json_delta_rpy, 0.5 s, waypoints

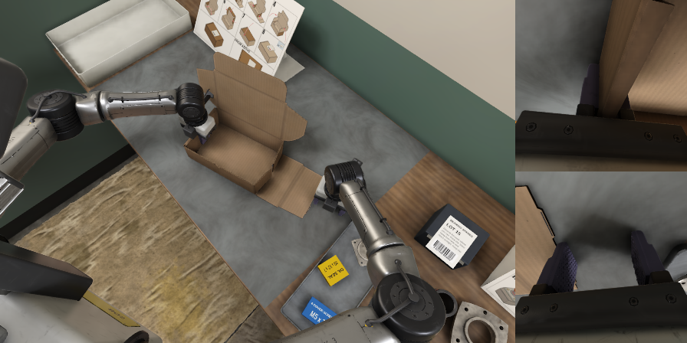R 565 -312 14, 0 0 -100, 2 -100 0, 65. L 578 129 27, 0 0 -100, -5 -100 0, 9. Base. Camera 193 -299 878, 38 23 -90, 48 -88 -2

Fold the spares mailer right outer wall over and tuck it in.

{"right": {"position": {"x": 0.0, "y": 8.8, "z": -2.7}, "rotation": {"roll": -0.3, "pitch": -1.9, "yaw": 0.0}}, "left": {"position": {"x": -0.1, "y": 0.0, "z": -5.0}, "rotation": {"roll": 0.1, "pitch": 0.0, "yaw": 0.1}, "grip": 0.00}, "base": {"forward": 0.1, "left": -0.1, "turn_left": 0.0}}
